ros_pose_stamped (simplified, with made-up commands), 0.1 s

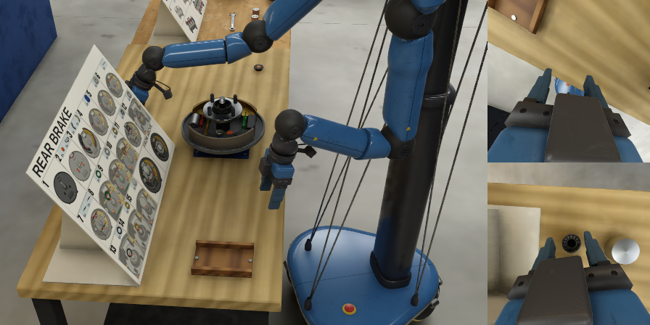R 764 -250 917, 50 0 -87, 1 -100 0, 58. L 401 244 949, 21 2 -98, 9 -100 0, 65. Base. Camera 677 1421 2038, -13 -77 -63, -98 18 -1
right_pose: {position: {x: 0.7638, y: -0.2504, z: 0.9168}, orientation: {x: -0.966, y: -0.003, z: -0.258, w: 0.000}}
right_gripper: {position: 0.0579}
left_pose: {position: {x: 0.4011, y: 0.2441, z: 0.9491}, orientation: {x: -0.993, y: -0.046, z: -0.105, w: 0.004}}
left_gripper: {position: 0.0647}
base: {forward: 0.0000, left: 0.0000, turn_left: 0.000}

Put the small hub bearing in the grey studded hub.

right_pose: {position: {x: 0.7641, y: -0.2509, z: 0.9104}, orientation: {x: -0.966, y: -0.003, z: -0.257, w: 0.000}}
left_pose: {position: {x: 0.4014, y: 0.2440, z: 0.9487}, orientation: {x: -0.993, y: -0.046, z: -0.105, w: 0.004}}
base: {forward: 0.0000, left: -0.0001, turn_left: 0.000}
